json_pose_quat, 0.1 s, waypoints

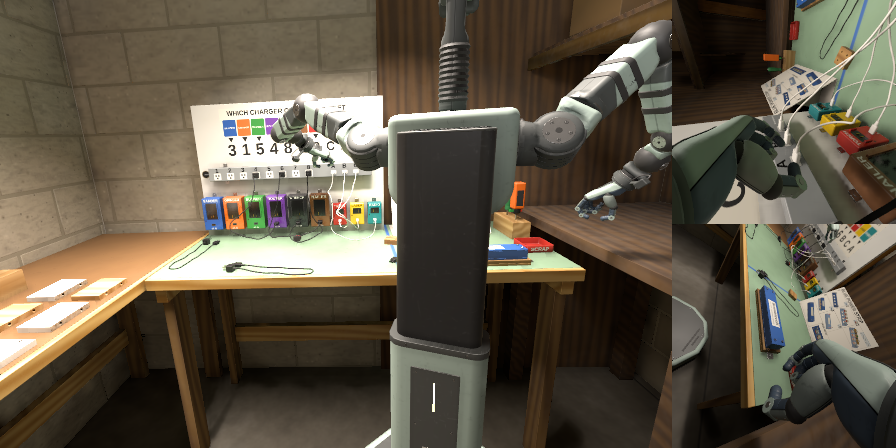R 333 -377 174, 0 0 -100, 42 91 0, 14, tips 14 21 90, 14 58 91, 5 37 62, -9 33 55. L 511 549 316, 60 15 -79, -34 94 -7, 17, tips 15 -19 91, 14 -59 92, 6 -37 61, -8 -34 54. Base. Camera -820 -64 447, 89 38 -25, 38 -92 -5
{"right": {"position": [0.333, -0.377, 0.174], "rotation": [0.001, -0.215, -0.977, 0.002], "gripper": 0.014, "thumb": [0.014, 0.021, 0.090], "index": [0.014, 0.058, 0.091], "middle": [0.005, 0.037, 0.062], "ring": [-0.009, 0.033, 0.055]}, "left": {"position": [0.511, 0.549, 0.316], "rotation": [0.327, -0.173, 0.929, 0.023], "gripper": 0.017, "thumb": [0.015, -0.019, 0.091], "index": [0.014, -0.059, 0.092], "middle": [0.006, -0.037, 0.061], "ring": [-0.008, -0.034, 0.054]}, "base": [0.000, 0.000, 0.000]}

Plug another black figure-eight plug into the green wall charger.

{"right": {"position": [0.333, -0.379, 0.174], "rotation": [0.001, -0.217, -0.976, 0.001], "thumb": [0.014, 0.020, 0.091], "ring": [-0.009, 0.034, 0.054]}, "left": {"position": [0.511, 0.547, 0.316], "rotation": [0.327, -0.170, 0.929, 0.028], "thumb": [0.014, -0.019, 0.090], "index": [0.014, -0.060, 0.092], "middle": [0.006, -0.037, 0.062], "ring": [-0.008, -0.034, 0.055]}}
